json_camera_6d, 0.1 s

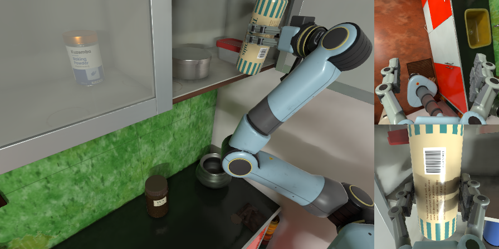R 206 -248 570, -35 -47 81, -93 13 -33, 71. L 112 470 -120, -62 61 49, -40 -78 47, 104. Camera 952, 3 -82 -57
{"right": {"position": [0.206, -0.248, 0.570], "rotation": [-0.049, 0.873, 0.485, -0.934, 0.132, -0.332], "gripper": 0.071}, "left": {"position": [0.112, 0.470, -0.120], "rotation": [-0.676, -0.096, -0.730, -0.402, -0.783, 0.475], "gripper": 0.104}}

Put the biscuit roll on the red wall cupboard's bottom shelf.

{"right": {"position": [0.200, -0.251, 0.573], "rotation": [-0.041, 0.880, 0.473, -0.939, 0.128, -0.319], "gripper": 0.063}, "left": {"position": [0.112, 0.470, -0.120], "rotation": [-0.676, -0.096, -0.730, -0.402, -0.783, 0.475], "gripper": 0.104}}
